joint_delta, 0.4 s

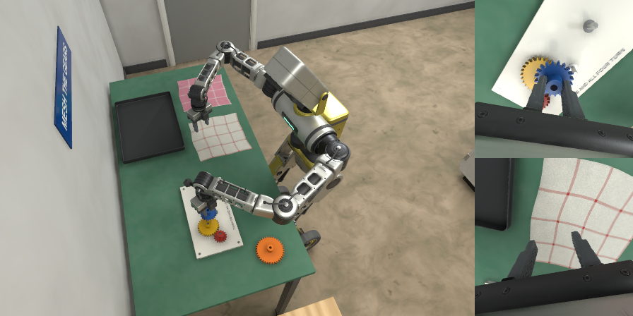R joints 111 71 -110 116 -84 87 -64, 381 -314 103, 0 0 -100, -95 -31 0, 56. L joints 86 22 -81 72 84 -96 -25, 535 109 94, 0 0 -100, -96 -27 0, 25. Torso joints 357. Base. Camera 702 706 1259, -27 -53 -80, -89 45 0

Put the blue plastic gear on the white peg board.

L492517483597511515533476 B500500500
